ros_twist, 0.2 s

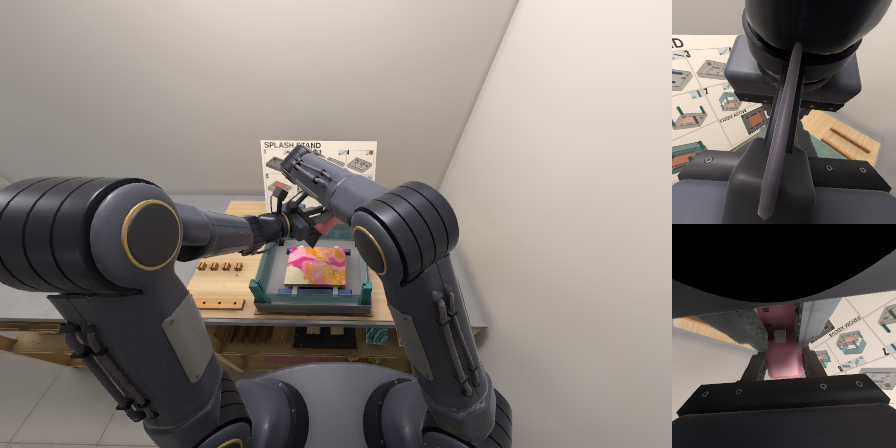R 551 -7 264, 32 -38 -87, 77 63 0, 44. L 516 37 280, 62 -72 -31, -76 -66 2, 26. Base. Head 0 47. Camera 53 1 731, 68 0 -73, 0 -100 0

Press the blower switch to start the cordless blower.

right_twist: {linear: {x: 0.000, y: 0.000, z: 0.000}, angular: {x: 0.00, y: 0.00, z: 0.00}}
right_gripper: {position: 0.034}
left_twist: {linear: {x: 0.000, y: 0.000, z: 0.000}, angular: {x: 0.00, y: 0.00, z: 0.00}}
left_gripper: {position: 0.000}
cmd_vel: {linear: {x: 0.000, y: 0.000}, angular: {z: 0.00}}
head: {pan: 0.00, tilt: 0.00}
